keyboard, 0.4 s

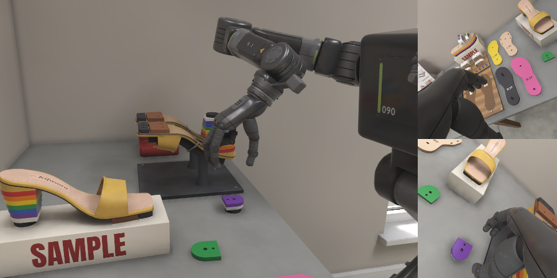R 53 239 694, 0 100 0, -98 0 -22, 57, tips 15 11 125, 24 83 126, 6 83 125, -10 40 66, -22 39 59. L 272 28 380, 0 100 0, 94 0 33, 96, tips 15 12 123, 21 -106 124, 4 -106 125, -13 -107 122, -28 -104 102. Base. Camera 343, 0 27 96, 100 -1 0

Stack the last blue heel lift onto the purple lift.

R> a7 r63 w57 x1
